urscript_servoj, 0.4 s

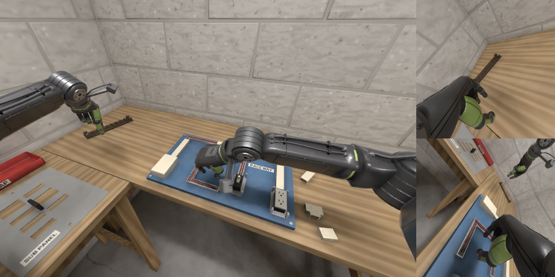R joints 89 22 -88 105 68 -55 8, 467 67 80, 29 -5 -96, 24 97 2, 17, tips 16 24 124, 16 68 125, 6 43 73, -10 40 66, -21 39 59. L joints 108 66 -101 79 66 -75 55, 563 514 152, 0 0 -100, -76 -65 0, 22, tips 15 -21 124, 15 -73 125, 6 -43 74, -10 -40 66, -21 -39 59. Torso joints 369. Base. Camera 109 16 492, 79 13 -60, 16 -99 0
servoj([1.5531, 0.3821, -1.5409, 1.8320, 1.1793, -0.9652, 0.1369]) # right
rq_move(209) # right
set_thumb([0.016, 0.024, 0.124]) # right
set_index([0.016, 0.068, 0.125]) # right
set_middle([0.006, 0.043, 0.073]) # right
set_ring([-0.010, 0.040, 0.066]) # right
set_little([-0.021, 0.039, 0.059]) # right
servoj([1.8869, 1.1461, -1.7560, 1.3746, 1.1507, -1.3045, 0.9629]) # left
rq_move(197) # left
set_thumb([0.015, -0.021, 0.124]) # left
set_index([0.015, -0.073, 0.125]) # left
set_middle([0.006, -0.043, 0.074]) # left
set_ring([-0.010, -0.040, 0.066]) # left
set_little([-0.021, -0.039, 0.059]) # left
set_torso([0.369])
set_base([0.000, 0.000, 0.0000])

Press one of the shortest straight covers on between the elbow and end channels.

servoj([1.5311, 0.7712, -1.5171, 2.1168, 1.2470, -0.9447, 0.0277]) # right
rq_move(194) # right
set_thumb([0.015, 0.020, 0.124]) # right
set_index([0.015, 0.073, 0.125]) # right
set_middle([0.006, 0.043, 0.075]) # right
set_ring([-0.010, 0.041, 0.066]) # right
set_little([-0.021, 0.039, 0.060]) # right
servoj([1.8866, 1.1461, -1.7562, 1.3726, 1.1510, -1.3039, 0.9614]) # left
